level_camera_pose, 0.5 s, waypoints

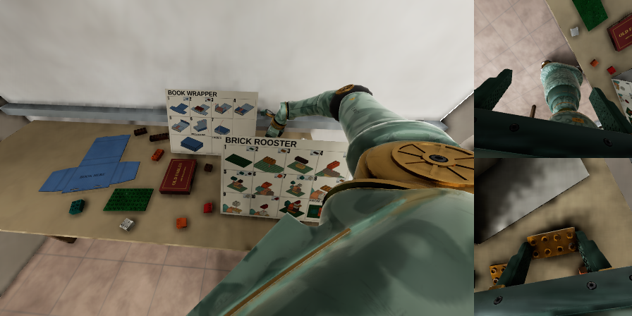R 148 570 622, -32 94 12, 38 1 93, 62. L -414 154 85, 0 100 0, 75 -1 66, 110. Base. Head -41 49. Camera 593, 0 75 66, 100 0 0
R537642406468594512538501593062 L396538271500600500575499566110 B500500500 E500500

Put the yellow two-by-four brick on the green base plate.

R537636402465593509537505593052
